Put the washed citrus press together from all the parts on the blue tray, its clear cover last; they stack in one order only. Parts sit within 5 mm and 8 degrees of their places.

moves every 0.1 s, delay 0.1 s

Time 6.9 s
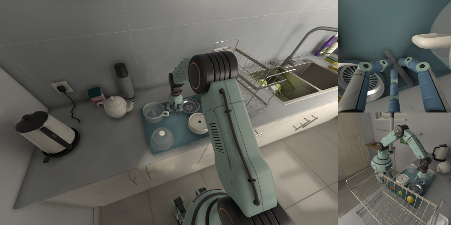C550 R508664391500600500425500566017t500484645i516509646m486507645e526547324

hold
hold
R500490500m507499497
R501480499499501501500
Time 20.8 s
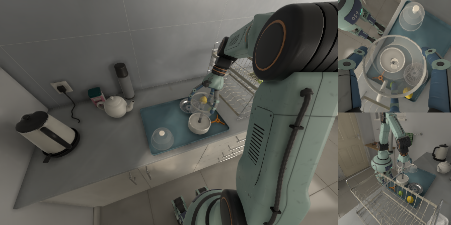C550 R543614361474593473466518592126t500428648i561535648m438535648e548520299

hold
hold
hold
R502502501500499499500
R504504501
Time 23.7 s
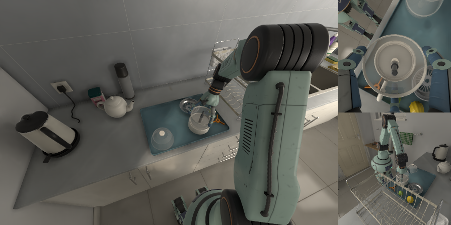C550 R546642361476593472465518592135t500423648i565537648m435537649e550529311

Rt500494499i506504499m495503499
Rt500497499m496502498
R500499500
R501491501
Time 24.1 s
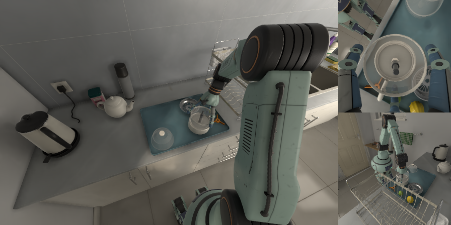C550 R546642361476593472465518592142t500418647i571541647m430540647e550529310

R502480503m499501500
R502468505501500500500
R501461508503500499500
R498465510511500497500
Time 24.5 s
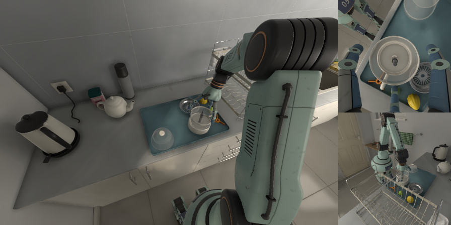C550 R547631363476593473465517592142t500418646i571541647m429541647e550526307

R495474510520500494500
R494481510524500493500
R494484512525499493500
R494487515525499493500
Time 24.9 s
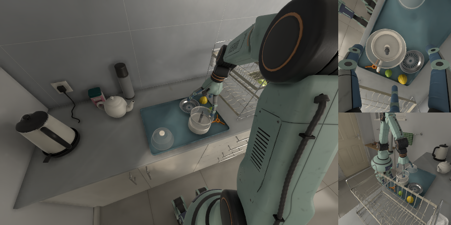C550 R545620368485599502465493594142t500418646i571541647m429541647e547516293

R493489517525499493500
R492491519525498494500
R490493523525497494500
R487498531524496494500
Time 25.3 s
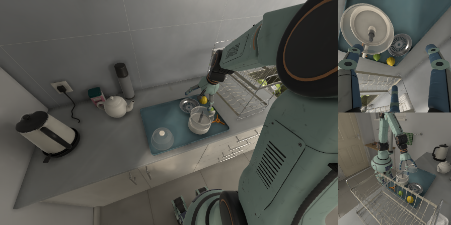C550 R542615377494592538461463584142t500418646i571541647m429541647e544511281

R485506537521495495500
R485521540510494495500
R486534537498493496500
R490540528486493497500
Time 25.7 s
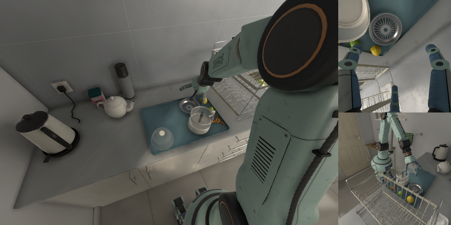C550 R536620393497583556451450571142t500418646i571541647m429541647e541513286

R494540517478495497500
R497537509475496497500
R499534505475497497500
R500531503478498497500
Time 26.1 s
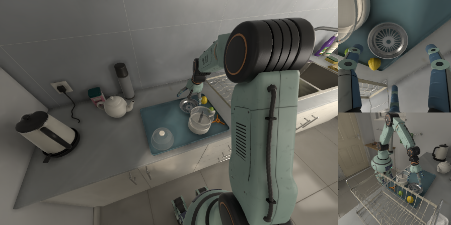C550 R533638399497596527443476579142t500418646i571541647m429541647e540526307

R500527501483499498500
R501522499490499499500
R501516498
R501509498
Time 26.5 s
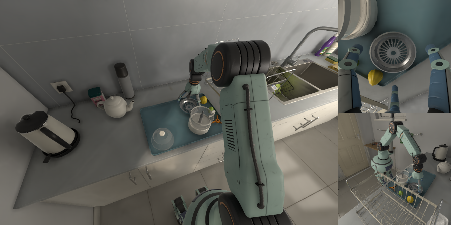C550 R534649399499600505441495581142t500418646i571541647m429541647e539540320

R500503500500500500500
R500500500
hold
hold
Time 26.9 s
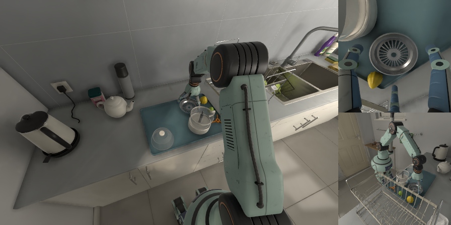C550 R534650398499600505441496581142t500418646i571541647m429541647e539541321

R500500500
R501505501
R502513501
R502518501
R501519501
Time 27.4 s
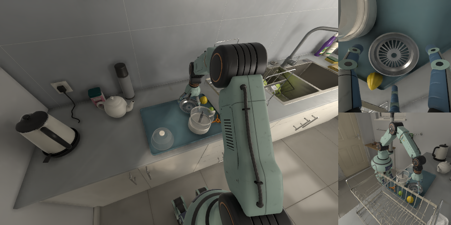C550 R534654399499600505441496581142t500418646i571541647m429541647e539543323

R501517501
R500513500
R500508500
hold
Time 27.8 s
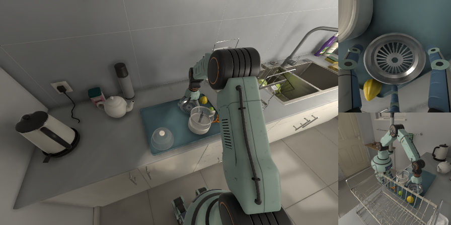C550 R535660399499600505441496581142t500418646i571541647m429541647e539546325

hold
Rt500506500i496497499m504497499
hold
Rt500505500m503498499
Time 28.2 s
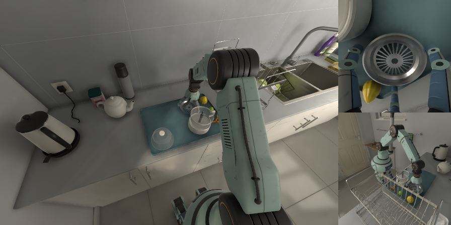C550 R535661399499600505441495581142t500419647i570540647m430540647e539546325

Rt500504500i496498500m504498500
Rt500504501i493496502m507496502
Rt500515504i477487505m522487505
Rt500527504i462478503m537479503
Rt500532504i458476501m542477501
Rt500532503m541477500
hold
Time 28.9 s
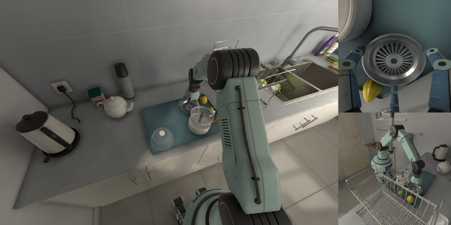C550 R535661399500600505441496581132t500425647i564537647m436536647e539546325

hold
R500491501
R500479501
R500465502
R499455502
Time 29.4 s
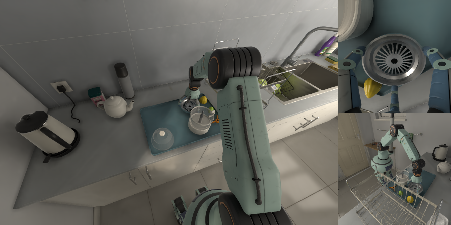C550 R535655399499600505441496581132t500425648i564537647m436537647e539542322

R500448499
R501447495
R504449488500500501500i460475500
R506453479
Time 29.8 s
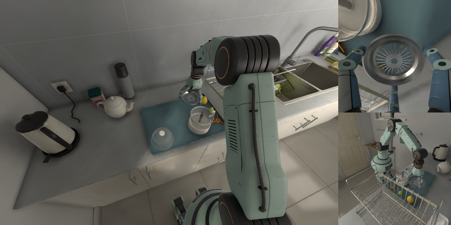C550 R535632398499600506441495581132t500425648i564537647m436537647e540532313

R509463467
R512475457
R514489451
R514501450499500501500
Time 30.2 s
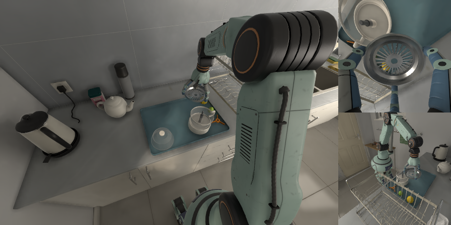C550 R539618383499600506442494581132t500425648i564537647m436537647e542518297

R513508454
R511510460m540476500
R508509471
R505506482
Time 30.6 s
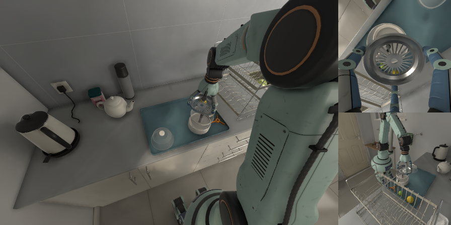C550 R544621366498600506441494581132t500425648i564537647m436537647e543513287

R503503491
hold
hold
hold
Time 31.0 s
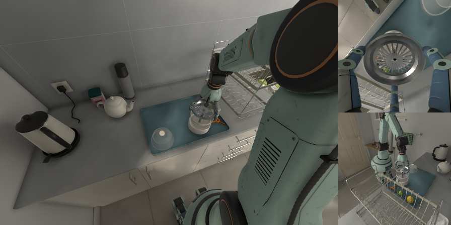C550 R545622360498600505441494581132t500425648i564537647m436536647e544512284

R500503500500500499500
R500507500
R499509500
R500510500i460474500m539475500
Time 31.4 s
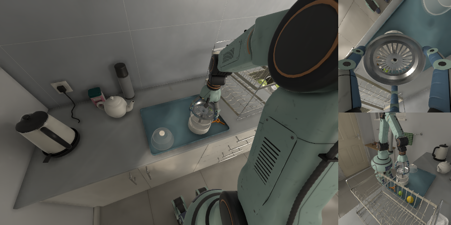C550 R545624360499600505441495581132t500425648i564537647m436536647e543512284

R500513500
R500516500
R500517500
R500515500
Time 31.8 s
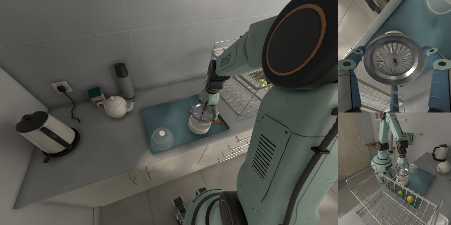C550 R545630360499600505441495581132t500425647i564536647m436536647e543514289

R500512500
R500509500
hold
hold
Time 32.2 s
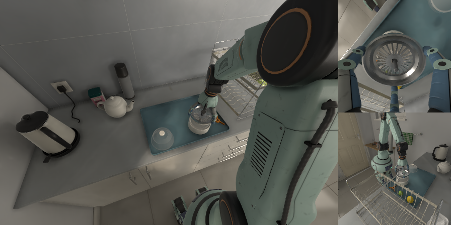C550 R545634361498600506441494581132t500425647i564537647m436536647e543515290

R501507499i459477500m541477500
hold
R500506499
R500503500
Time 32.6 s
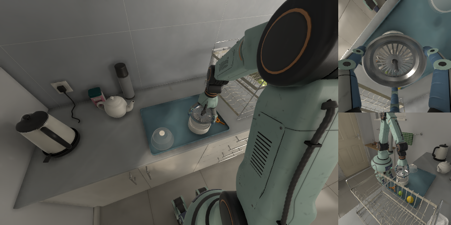C550 R545634361498600506441494581132t500426648i564537647m437537647e543515290

R500499500
R499497501
R498496501500500499500
hold
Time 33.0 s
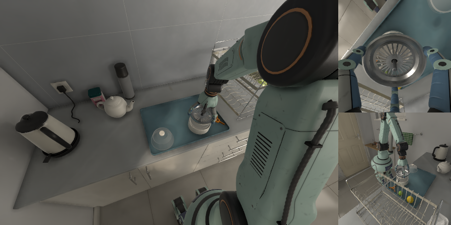C550 R545633361499600506441495581132t500426648i564537647m437537647e543514289

hold
hold
R500500500499500500500
R501500500497500501500
R501500500497500502500
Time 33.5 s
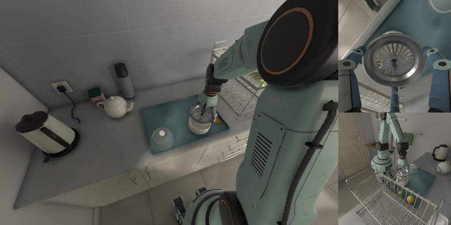C550 R545633361499600505441495581132t500426648i564537647m437537647e543515289

R501501500498500501500
R500503500
R500504500
R500504500
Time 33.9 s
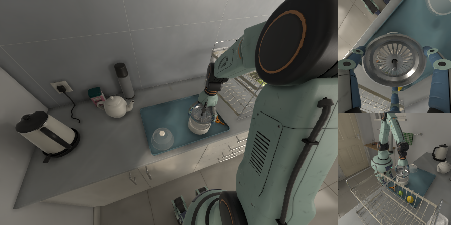C550 R545633361498600502441497581132t500426648i564537647m437537647e544516291

R500504500
R500505500
R500504500
R500503500
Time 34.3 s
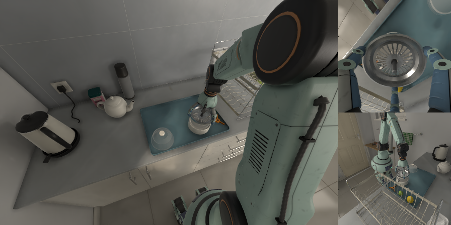C550 R545635361498600502441497581132t500426648i564537647m437537647e544516292

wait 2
Rt500523503i469482503m531481503
Rt500508502i490494503m510494503
Rt500499500i501501500m499501500
Rt500497500i503501500m498501500
Rt500495500i504502500m496502500
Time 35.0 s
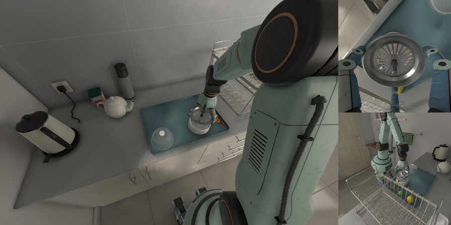C550 R545636361498600502441497581138t500423647i566539647m434539647e543516293

Rt500494500i505502500m495502500
Rt500496500
Ri501501500
R500499500
R500495500
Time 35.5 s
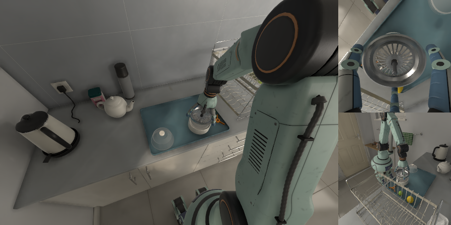C550 R545636361498600502441497581142t500417647i571541647m429541647e544516293

R500489500t500506500i495497500m505497500
R500483499t500513500i490494500m510494500
R501479499t500511499i491494499m509495499
R505477501500496500500t500508499i491495499m508495499
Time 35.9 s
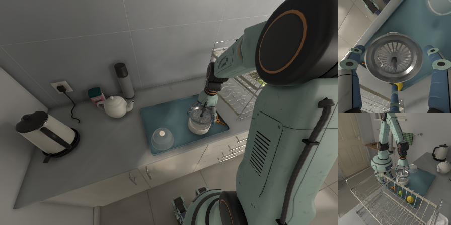C550 R545630360498600502441497581130t500427648i563537647m437536647e544514289

R511477504500492500500t500506499i491494499m509495499
R522485507500489500500t500506500i490494500m510494500
R532493509500486500500t500506500i489494500m511494500
R536498510500484500500t500507500i489494500m511494500
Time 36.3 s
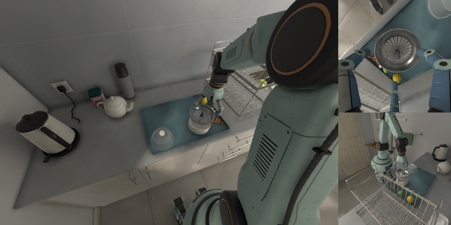C550 R552622363497600502431497573107t500435647i552530646m448530646e546514288

R536500511500483500500t500508500i489494500m511494500
R534501510500483500500t500508500i489494500m511494500
R533503509500483500500t500508500i489494500m510494500
R530509509500483500500t500509500i490494500m510494500
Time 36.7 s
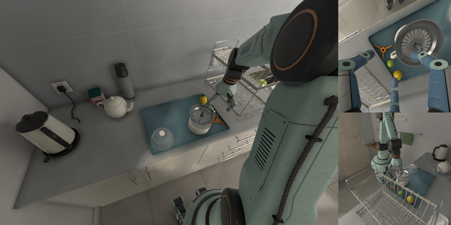C550 R566622366496600501417496556084t500444647i540523646m459524647e550516292

R525517508501483500500t500509500i490494500m510494500
R516526505501483499500t500511500i490494500m510494500
R508533502501483499500t500512500i490494500m510494500
R503535501500485500500t500512500i496498500m504498500
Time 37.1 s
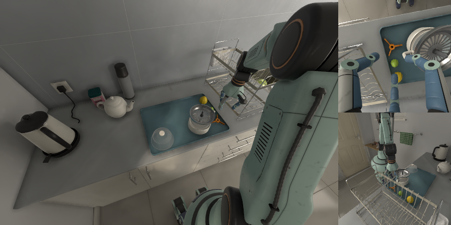C550 R577631369496600500404496529054t500457647i527516646m472516647e556521301

R501533501500488500500t500512500i496498500m504497500
R500530500501490500500t500513500i497498500m503498500
R500526500501492500500t500506498i491495497m509495497
R500522500t500504500i499499500m502499500
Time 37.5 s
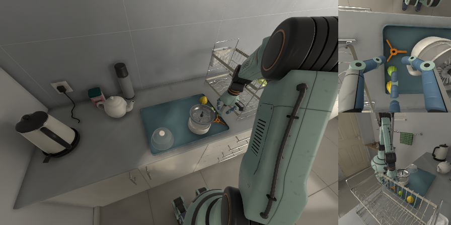C550 R577645369496600500401496512036t500473647i521513646m478513647e558527307

R500518500500499500500t500507498i492495497m509495497
R500514500t500516495i484491492m516491492
R500509500t500500501i503502501m497502501
R499505500
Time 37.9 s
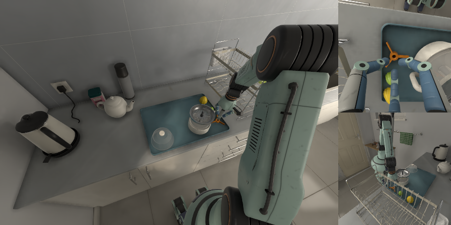C550 R577652369496600500401496509016t500481644i513507643m487507643e558529310

Rt500492503
R500500500
Ri502501501
R500501500
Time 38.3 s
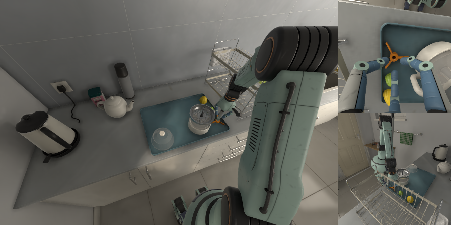C550 R577653370496600500401496509032t500476647i520512646m479512646e559530311

R500508499500501499500
R500515499500501498500
R500518500500501498500
R500517500
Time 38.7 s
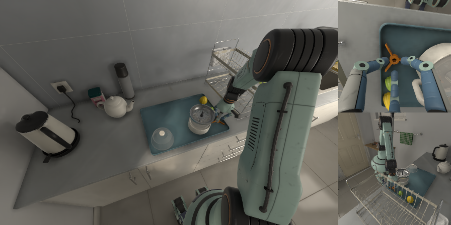C550 R577659369498600500401498511032t500476647i521512647m479512646e559532313

R500514500
R500510500
hold
hold
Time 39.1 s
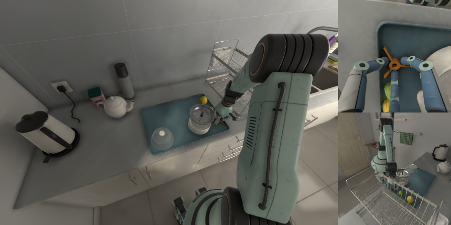C550 R577663369498600500401498511032t500476647i521512647m479512646e559534315

Rt500505500i496497500m504498500
hold
R500500500t500505500i495497500m504498500
Rt500505500i495497500m504498500
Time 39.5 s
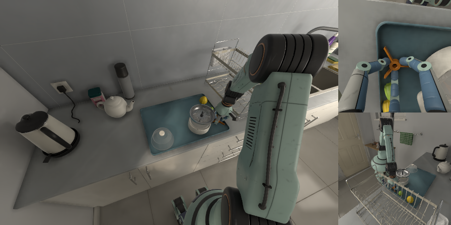C550 R577663369498600500401498511025t500480647i518510647m482511646e559534315

Rt500501500i499500500m502499500
Rt500507496i490494494m510494495
Rt500515492i480488487m519489488
Rt500521488i474485482m526485482
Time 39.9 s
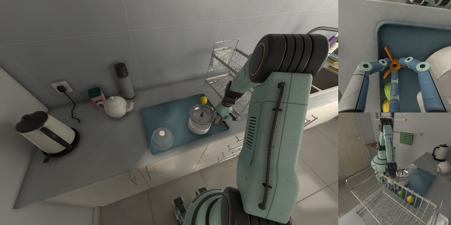C550 R577663369498600500401498511020t500483646i516509646m484509646e559534315

Rt500520489m525486483
Ri476486484m525487484
hold
Ri476485484
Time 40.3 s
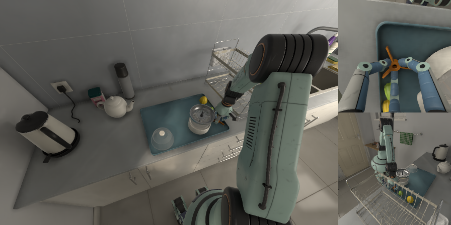C550 R577663369498600500401498511019t500483645i515509646m484509645e559534315

hold
R500499500
R501492499
R502482498
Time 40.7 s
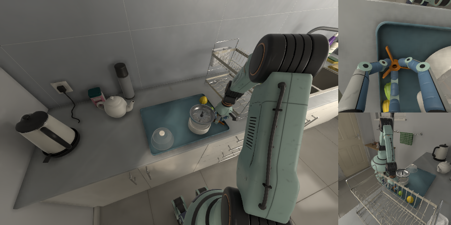C550 R577662369498600500401498511019t500483645i515509646m484509645e559533314

R503469498
R502459499
R500454499
R498452499
